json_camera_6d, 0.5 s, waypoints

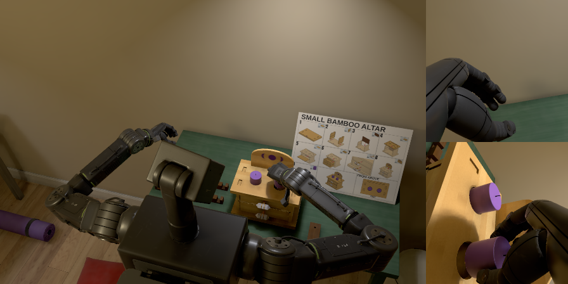R 237 137 1471, 28 31 91, -75 -52 41, 36, tips 11 15 104, 17 62 105, 3 64 105, -10 59 102, -23 59 92. L -148 -14 1557, 65 43 63, -8 86 -51, 22, tips 13 -22 105, 18 -56 106, 4 -56 106, -11 -57 102, -23 -59 92. Base. Camera 1342, -6 -71 -70
{"right": {"position": [0.237, 0.137, 1.471], "rotation": [-0.605, 0.792, -0.087, -0.745, -0.524, 0.412], "gripper": 0.036, "thumb": [0.011, 0.015, 0.104], "index": [0.017, 0.062, 0.105], "middle": [0.003, 0.064, 0.105], "ring": [-0.010, 0.059, 0.102], "little": [-0.023, 0.059, 0.092]}, "left": {"position": [-0.148, -0.014, 1.557], "rotation": [0.758, -0.279, -0.590, -0.076, 0.860, -0.505], "gripper": 0.022, "thumb": [0.013, -0.022, 0.105], "index": [0.018, -0.056, 0.106], "middle": [0.004, -0.056, 0.106], "ring": [-0.011, -0.057, 0.102], "little": [-0.023, -0.059, 0.092]}, "base": [0.000, 0.000, 0.000]}

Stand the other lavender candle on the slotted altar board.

{"right": {"position": [0.238, 0.140, 1.473], "rotation": [-0.626, 0.766, -0.145, -0.740, -0.526, 0.420], "gripper": 0.021, "thumb": [0.014, 0.039, 0.098], "index": [0.017, 0.049, 0.102], "middle": [0.003, 0.056, 0.103], "ring": [-0.010, 0.057, 0.101], "little": [-0.023, 0.059, 0.092]}, "left": {"position": [-0.148, -0.014, 1.556], "rotation": [0.758, -0.279, -0.590, -0.077, 0.860, -0.505], "gripper": 0.022, "thumb": [0.013, -0.022, 0.105], "index": [0.018, -0.057, 0.106], "middle": [0.004, -0.056, 0.106], "ring": [-0.011, -0.056, 0.102], "little": [-0.023, -0.059, 0.092]}, "base": [0.000, 0.000, 0.000]}
